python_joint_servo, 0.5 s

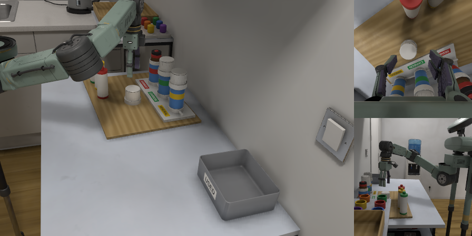R joints 49 111 -73 105 -65 100 -97, 667 62 145, 0 0 -100, 37 93 0, 76. Torso joints 611. Base. Camera 435 -1059 652, 31 79 -53, 95 -31 8
arm.servo_j([0.862, 1.931, -1.279, 1.838, -1.143, 1.737, -1.694])
arm.gripper.move(0.076)
torso.move(0.611)
base.move(0.000, 0.000, 0.000)

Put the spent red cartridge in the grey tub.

arm.servo_j([0.524, 2.058, -1.402, 1.373, -1.109, 1.813, -1.458])
